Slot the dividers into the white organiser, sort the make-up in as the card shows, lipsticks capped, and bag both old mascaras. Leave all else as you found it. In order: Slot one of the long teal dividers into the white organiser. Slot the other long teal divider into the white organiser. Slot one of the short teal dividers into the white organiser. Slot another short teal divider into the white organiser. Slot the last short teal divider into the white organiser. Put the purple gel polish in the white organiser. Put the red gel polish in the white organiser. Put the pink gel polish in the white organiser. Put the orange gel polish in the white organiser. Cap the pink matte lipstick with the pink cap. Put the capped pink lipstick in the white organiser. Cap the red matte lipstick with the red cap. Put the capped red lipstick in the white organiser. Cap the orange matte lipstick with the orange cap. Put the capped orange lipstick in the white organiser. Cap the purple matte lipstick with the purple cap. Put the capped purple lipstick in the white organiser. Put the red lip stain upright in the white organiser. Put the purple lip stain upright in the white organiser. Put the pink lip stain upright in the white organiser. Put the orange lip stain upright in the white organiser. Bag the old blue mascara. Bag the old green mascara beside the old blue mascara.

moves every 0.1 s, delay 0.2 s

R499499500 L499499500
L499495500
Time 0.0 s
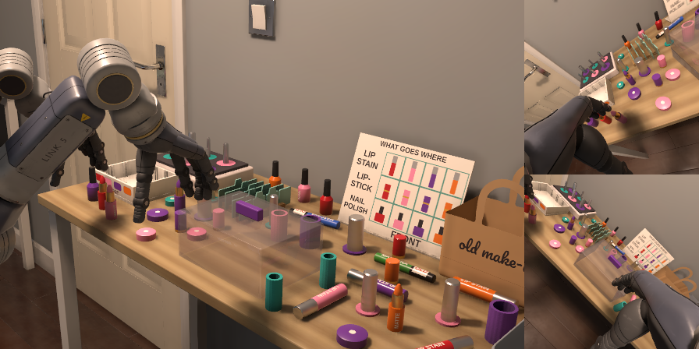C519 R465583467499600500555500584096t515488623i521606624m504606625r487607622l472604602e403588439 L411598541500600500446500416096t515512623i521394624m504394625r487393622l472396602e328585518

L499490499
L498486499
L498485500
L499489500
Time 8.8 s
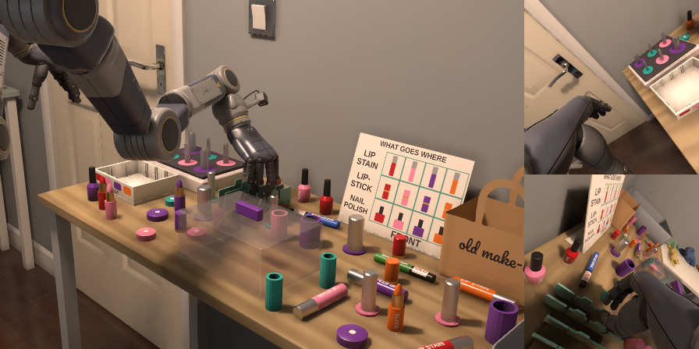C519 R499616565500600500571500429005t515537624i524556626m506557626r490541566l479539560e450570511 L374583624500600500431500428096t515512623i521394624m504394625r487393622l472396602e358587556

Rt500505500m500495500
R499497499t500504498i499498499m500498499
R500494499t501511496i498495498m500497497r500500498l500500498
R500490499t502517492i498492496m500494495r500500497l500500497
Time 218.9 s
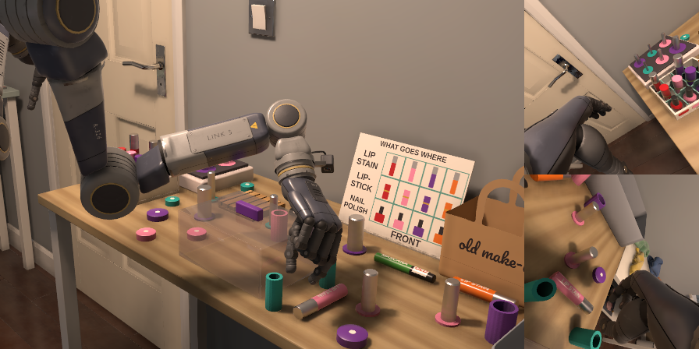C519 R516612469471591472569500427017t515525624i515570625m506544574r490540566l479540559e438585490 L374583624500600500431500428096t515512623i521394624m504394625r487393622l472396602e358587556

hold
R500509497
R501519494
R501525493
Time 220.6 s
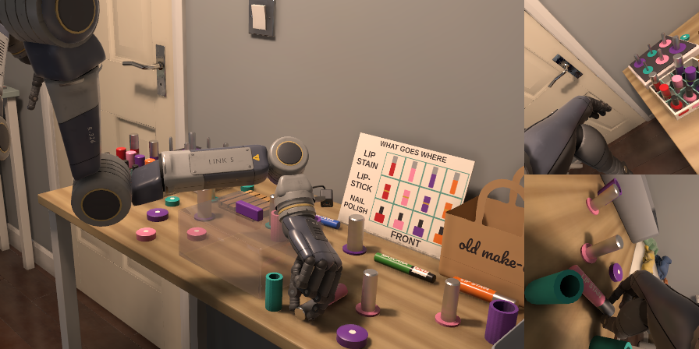C519 R516626467471591472569500428008t515531624i516566625m506544574r490540566l479540559e435586486 L374583624500600500431500428096t515512623i521394624m504394625r487393622l472396602e358587556

R500480500506500495500m500500499
R500473499507500493500
R500466500509500490500
R500462501510500489500
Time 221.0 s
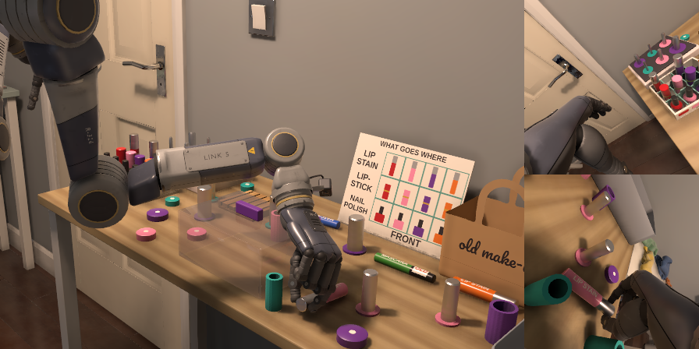C519 R517618467478595479569500428009t515531624i515566625m506544572r490540565l478540558e434587485 L374583624500600500431500428096t515512623i521394624m504394625r487393622l472396602e358587556

R500464500510500490500
R501468500509500491500
R501476500507500493500
R500483500504500496500
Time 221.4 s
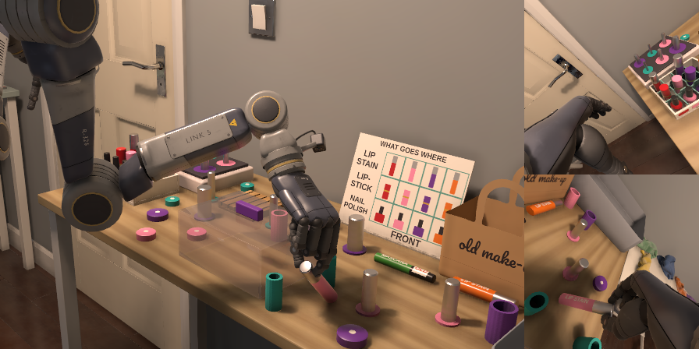C519 R518603468494600493570500428009t515531624i515566625m506544572r490540565l478540558e433587484 L374583624500600500431500428096t515512623i521394624m504394625r487393622l472396602e358587556

R499491499502500498500
hold
hold
hold
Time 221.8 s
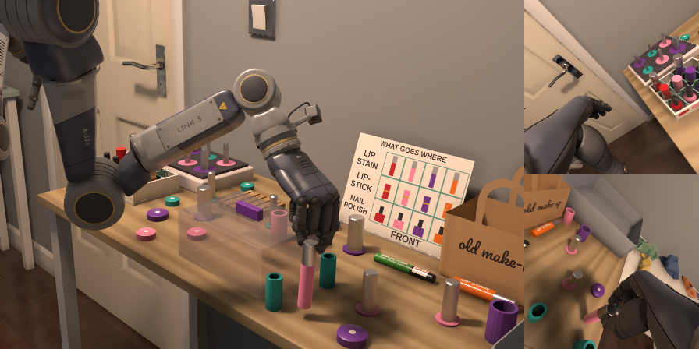C519 R518599468498600497570500428009t515531624i515566625m506544572r490540565l478540558e433587484 L374583624500600500431500428096t515512623i521394624m504394625r487393622l472396602e358587556

hold
R500489499t500503500i500497500
R500476499t501504499i501496499m500500498r500501498l501500498
R500461500t500504499m500500497e521488528
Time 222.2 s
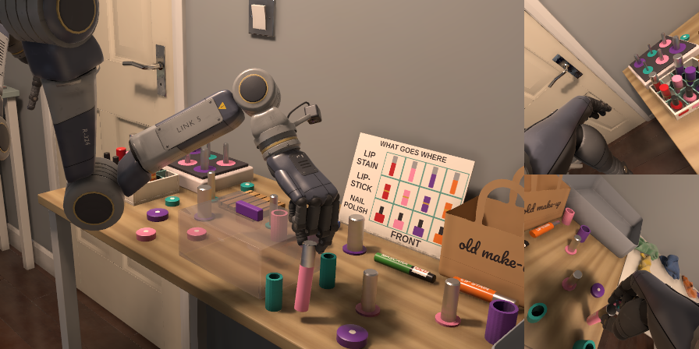C519 R518598468497600497570500428008t515531624i515566625m506544572r490540565l478540558e434587485 L374583624500600500431500428096t515512623i521394624m504394625r487393622l472396602e358587556

R499451501t500503499i500496499m500500497r500500497l500500498
R496448504500499500500t500501501i500498501m500500504r500499503l500499503
R492449510500496500500
R485457522500492500500t500501501i500498501e511479533
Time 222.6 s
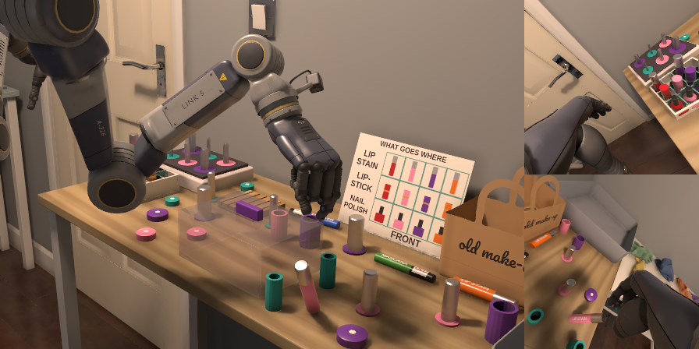C519 R518580469498600497570500428002t515536623i516561624m507544569r490540562l479540556e445580498 L374583624500600500431500428096t515512623i521394624m504394625r487393622l472396602e358587556

R478467533499488500500t500503500i501495500e491479539
R477480536499487500500t500504500i501494500e479484533
R486492521t500504500i501494500e485492517
Rt499503500i500494500e496497504
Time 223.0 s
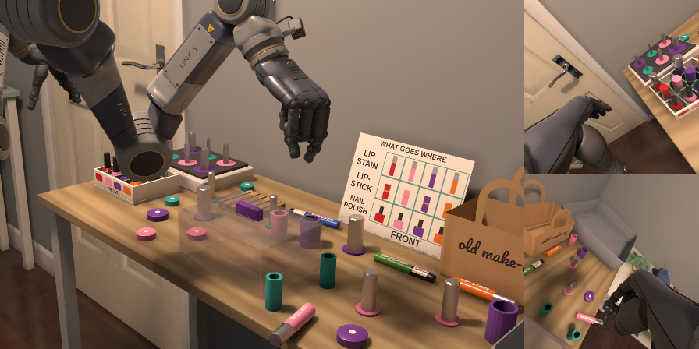C519 R511563480499600497579499439000t515537624i516558626m507544574r490540566l479539560e444572512 L374583624500600500431500428096t515512623i521394624m504394625r487393622l472396602e358587556

Rt499504500
Rt500502500i500496499
Rt501507498i502492497m500500498r500501498l500501498
R499499499t501506498i501493498m500500497r500500497l501500497
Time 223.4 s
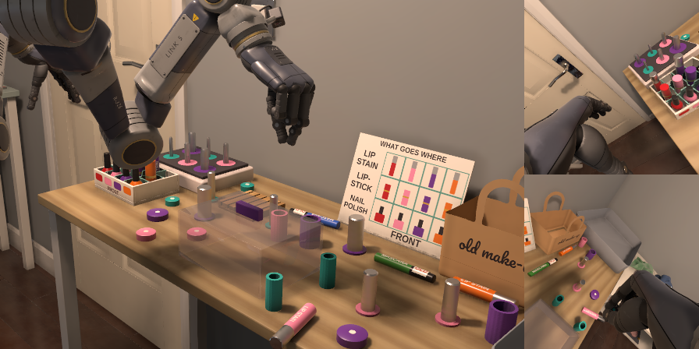C519 R509562484499600496581499442000t515540625i516553626m507544574r490540566l479539560e443571513 L374583624500600500431500428096t515512623i521394624m504394625r487393622l472396602e358587556

Rt501505498m500500497l501500497
Rm500500497r500500497l501500497
R500502498i501495498m500500497
R499508493501500500500t500499499i500501500m500500499r500500499l500501500e493502499
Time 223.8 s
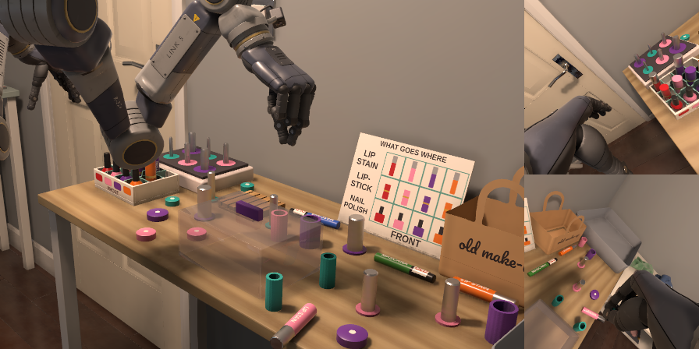C519 R509562484499600496581499442000t515541624i517552626m507544572r490540563l479539557e443571513 L374583624500600500431500428096t515512623i521394624m504394625r487393622l472396602e358587556

R498515487502499499500t500491500i499512501m500500502r500500502l500500502e487505498
R497525480503498498500t500485500i498520501m500500505r499501503l500500504e484514486
R497533474503498498500i498519500r499501503
R497537470504498497500i499511499r500500502
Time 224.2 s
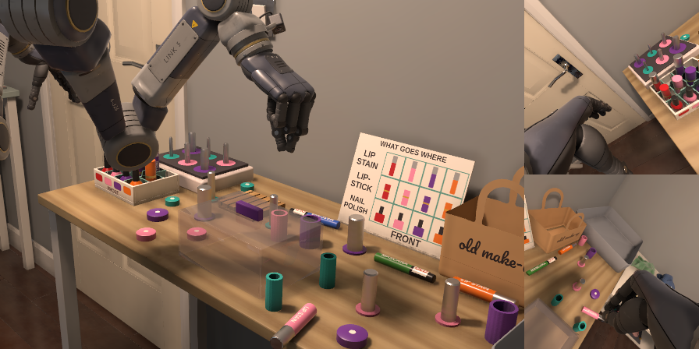C519 R509569479500600499582500443004t515533624i516559626m507544572r490540564l479539558e438575510 L374583624500600500430500428096t515512623i521394624m504394625r487393622l472396602e358587556

R496537470504498497500e475527448
R497526478503499498500e480519455
R498515487502499499500
R499511492502499499500
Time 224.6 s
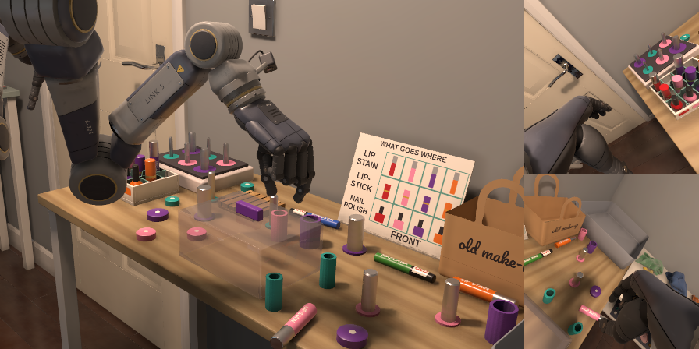C519 R508583468503600503583500445018t515524624i515570625m507544574r490540566l479539559e428585491 L374583624500600500431500428096t515512623i521394624m504394625r487393622l472396602e358587556

R498511492
R498511491
R499510491501499499500e490506450
R499510490502499499500e491502422
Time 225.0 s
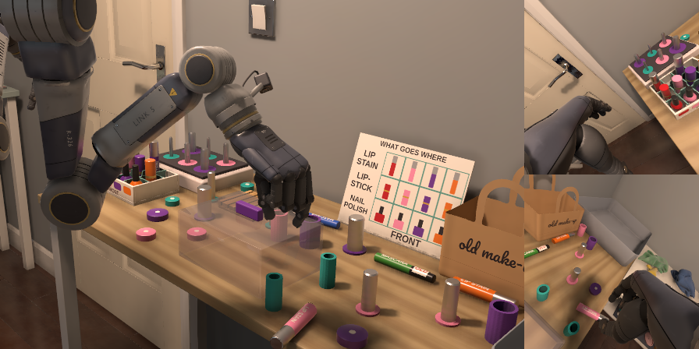C519 R507588464504600506584500446018t515524625i515570625m507544574r490540566l479539559e424588479 L374583624500600500431500428096t515512623i521394624m504394625r487393622l472396602e358587556

R499516485502499498500e486492411
R499524479503499498500e476483425
R495531476504499499500
R495532476504498498500
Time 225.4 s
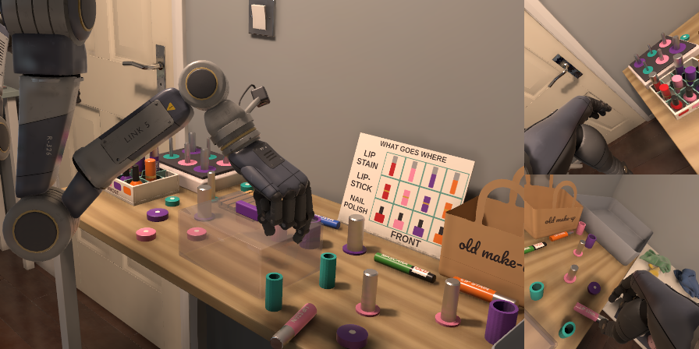C519 R507596458506599509585499447018t515524625i515570625m507544574r490540566l479539559e417585445 L374583624500600500430500428096t515512623i521394624m504394625r487393622l472396602e358587556

R495532475504498498500
R496526479503499498500
R498517486502499499500
R499508493
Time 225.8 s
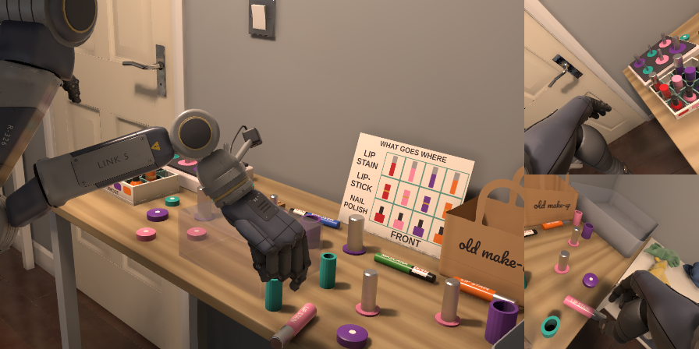C519 R506609449508599514586500449018t515524625i515570625m507544574r490540566l479539559e404577433 L374583624500600500431500428096t515512623i521394624m504394625r487393622l472396602e358587556

hold
R500499499
hold
R500501499
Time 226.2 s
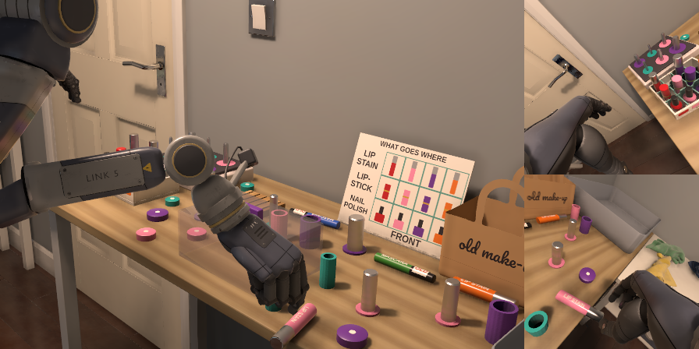C519 R506612446508598515586501450018t515524625i515570625m507544574r490540566l479539559e403576432 L374583624500600500430500428096t515512623i521394624m504394625r487393622l472396602e358587556

R501510499
R502519499e499499499
R502525499e499499499
R502526499e499500501
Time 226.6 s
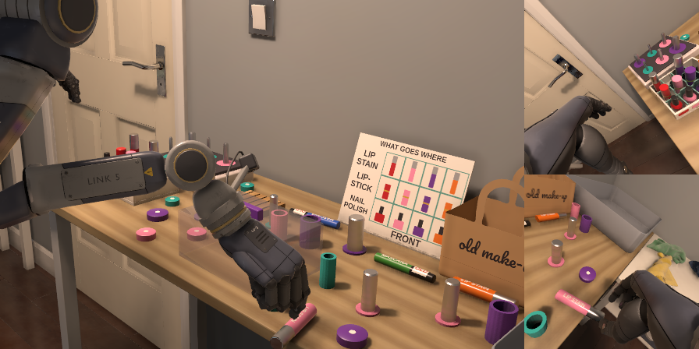C519 R506618446508598515586501450018t515524625i515570625m507544574r490540566l479539559e403576433 L374583624500600500431500428096t515512623i521394624m504394625r487393622l472396602e358587556

R501522500
R500516500t500506500i500496500
R499508499
R499503499t500506500i500496500
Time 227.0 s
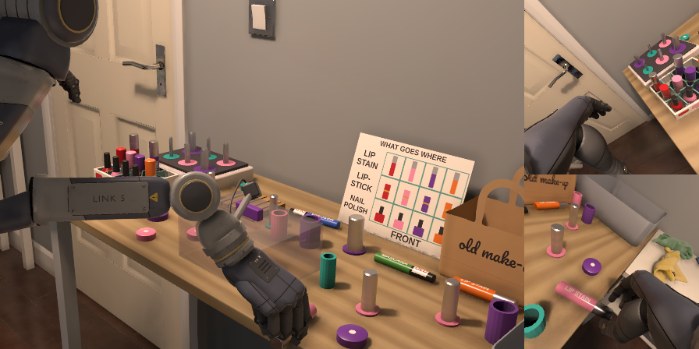C519 R507626446508599515586501450015t515526625i515568625m507544574r490540566l479539559e403576433 L374583624500600500431500428096t515512623i521394624m504394625r487393622l472396602e358587556

Rt500505500i500495500
Rt500504500
Rt500502500
Rt500501499i500499499m500500499
